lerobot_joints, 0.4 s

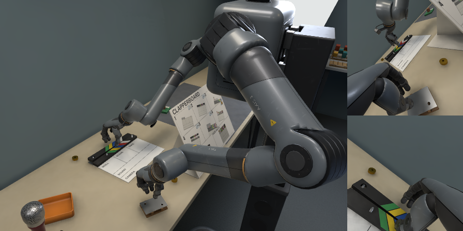R joints 58 11 -106 65 14 -53 116, 562 80 44, 8 4 -100, 100 -1 8, 37, tips 16 19 124, 26 72 125, 6 72 124, -13 40 67. L joints -57 40 -18 130 14 -26 -1, 222 264 77, -1 0 -100, -92 39 0, 16, tips 17 -31 124, 25 -63 125, 6 -63 125, -13 -40 67. Torso joints 855. Base. Camera -115 779 711, 41 -77 -49, -87 -49 4
{"right_j1.pos": 57.8, "right_j2.pos": 11.3, "right_j3.pos": -106.3, "right_j4.pos": 64.8, "right_j5.pos": 13.7, "right_j6.pos": -53.3, "right_j7.pos": 115.6, "right_grip.pos": 38, "right_thumb_x.pos": 16.3, "right_thumb_y.pos": 18.5, "right_thumb_z.pos": 124.1, "right_index_x.pos": 25.8, "right_index_y.pos": 71.6, "right_index_z.pos": 124.6, "right_middle_x.pos": 5.6, "right_middle_y.pos": 71.6, "right_middle_z.pos": 124.1, "right_ring_x.pos": -13.1, "right_ring_y.pos": 40.0, "right_ring_z.pos": 67.0, "left_j1.pos": -57.5, "left_j2.pos": 39.7, "left_j3.pos": -17.6, "left_j4.pos": 130.4, "left_j5.pos": 14.4, "left_j6.pos": -25.9, "left_j7.pos": -1.3, "left_grip.pos": 17, "left_thumb_x.pos": 16.9, "left_thumb_y.pos": -30.7, "left_thumb_z.pos": 123.8, "left_index_x.pos": 25.0, "left_index_y.pos": -63.2, "left_index_z.pos": 124.8, "left_middle_x.pos": 5.6, "left_middle_y.pos": -63.0, "left_middle_z.pos": 124.7, "left_ring_x.pos": -13.1, "left_ring_y.pos": -40.1, "left_ring_z.pos": 66.6, "t1.pos": 854.6, "forward.pos": 0.0, "left.pos": 0.0, "turn_left.pos": 0.0}

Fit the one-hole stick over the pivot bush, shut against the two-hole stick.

{"right_j1.pos": 60.7, "right_j2.pos": 14.6, "right_j3.pos": -105.3, "right_j4.pos": 71.8, "right_j5.pos": 15.6, "right_j6.pos": -56.6, "right_j7.pos": 114.8, "right_grip.pos": 35, "right_thumb_x.pos": 16.3, "right_thumb_y.pos": 21.4, "right_thumb_z.pos": 123.1, "right_index_x.pos": 25.7, "right_index_y.pos": 71.5, "right_index_z.pos": 124.7, "right_middle_x.pos": 5.6, "right_middle_y.pos": 71.7, "right_middle_z.pos": 124.1, "right_ring_x.pos": -13.2, "right_ring_y.pos": 40.0, "right_ring_z.pos": 67.1, "left_j1.pos": -57.4, "left_j2.pos": 39.7, "left_j3.pos": -17.7, "left_j4.pos": 130.3, "left_j5.pos": 14.4, "left_j6.pos": -25.9, "left_j7.pos": -1.3, "left_grip.pos": 17, "left_thumb_x.pos": 16.2, "left_thumb_y.pos": -30.6, "left_thumb_z.pos": 123.9, "left_index_x.pos": 24.5, "left_index_y.pos": -63.5, "left_index_z.pos": 124.8, "left_middle_x.pos": 5.6, "left_middle_y.pos": -63.1, "left_middle_z.pos": 124.7, "left_ring_x.pos": -13.1, "left_ring_y.pos": -40.0, "left_ring_z.pos": 66.6, "t1.pos": 854.8, "forward.pos": -0.1, "left.pos": 0.0, "turn_left.pos": 0.0}
